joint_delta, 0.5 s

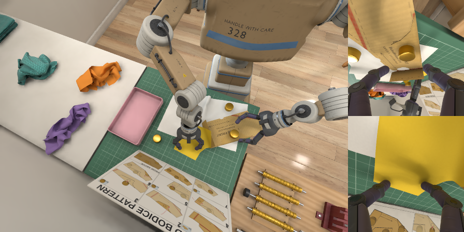R joints 107 12 -120 75 -54 3 54, 559 -159 796, 34 7 -94, -20 98 0, 56, tips 0 -37 146, 0 35 146. L joints 89 29 -86 100 -54 -2 -4, 448 36 840, 17 -59 -79, 96 29 0, 62, tips 0 40 146, 0 -39 146. Torso joints 384. Base. Camera 674 -141 1522, -32 -15 -94, -24 97 -7

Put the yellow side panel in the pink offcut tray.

R499494504506497494509506t500499500i500505501 L500500500500500500500500t500500500i500500500 B500500500
